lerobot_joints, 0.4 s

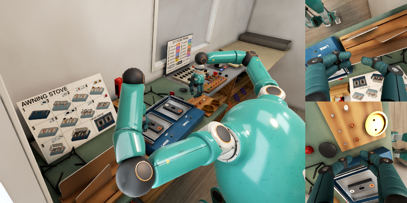R joints 123 74 -78 110 -75 90 73, 486 -185 118, -1 1 -100, -99 15 1, 17, tips 0 -18 145, 12 17 147, -12 16 147. L joints 148 120 -87 125 -63 110 115, 331 391 224, 0 0 -100, 25 97 0, 20, tips 0 19 129, 12 -18 131, -12 -18 131. Torso joints 346. Base. Camera -137 725 752, 62 -56 -55, -64 -76 5
{"right_j1.pos": 122.5, "right_j2.pos": 73.5, "right_j3.pos": -78.1, "right_j4.pos": 110.0, "right_j5.pos": -75.2, "right_j6.pos": 90.0, "right_j7.pos": 72.7, "right_grip.pos": 14, "right_thumb_x.pos": 0.0, "right_thumb_y.pos": -17.8, "right_thumb_z.pos": 145.4, "right_index_x.pos": 11.5, "right_index_y.pos": 16.7, "right_index_z.pos": 146.9, "right_middle_x.pos": -11.5, "right_middle_y.pos": 16.4, "right_middle_z.pos": 146.6, "left_j1.pos": 148.4, "left_j2.pos": 119.8, "left_j3.pos": -87.2, "left_j4.pos": 125.1, "left_j5.pos": -62.5, "left_j6.pos": 110.2, "left_j7.pos": 115.5, "left_grip.pos": 16, "left_thumb_x.pos": 0.0, "left_thumb_y.pos": 19.2, "left_thumb_z.pos": 129.3, "left_index_x.pos": 11.5, "left_index_y.pos": -18.4, "left_index_z.pos": 130.7, "left_middle_x.pos": -11.5, "left_middle_y.pos": -18.2, "left_middle_z.pos": 130.8, "t1.pos": 346.5, "forward.pos": 0.0, "left.pos": 0.0, "turn_left.pos": 0.0}

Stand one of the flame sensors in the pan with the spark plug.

{"right_j1.pos": 115.2, "right_j2.pos": 82.2, "right_j3.pos": -79.2, "right_j4.pos": 113.5, "right_j5.pos": -80.2, "right_j6.pos": 85.1, "right_j7.pos": 64.0, "right_grip.pos": 14, "right_thumb_x.pos": 0.0, "right_thumb_y.pos": -17.5, "right_thumb_z.pos": 145.2, "right_index_x.pos": 11.5, "right_index_y.pos": 16.2, "right_index_z.pos": 146.9, "right_middle_x.pos": -11.5, "right_middle_y.pos": 16.8, "right_middle_z.pos": 146.7, "left_j1.pos": 148.4, "left_j2.pos": 119.8, "left_j3.pos": -87.2, "left_j4.pos": 125.0, "left_j5.pos": -62.5, "left_j6.pos": 110.2, "left_j7.pos": 115.5, "left_grip.pos": 16, "left_thumb_x.pos": 0.0, "left_thumb_y.pos": 19.0, "left_thumb_z.pos": 129.4, "left_index_x.pos": 11.5, "left_index_y.pos": -18.5, "left_index_z.pos": 130.6, "left_middle_x.pos": -11.5, "left_middle_y.pos": -18.7, "left_middle_z.pos": 131.2, "t1.pos": 346.5, "forward.pos": -0.1, "left.pos": 0.0, "turn_left.pos": 0.0}
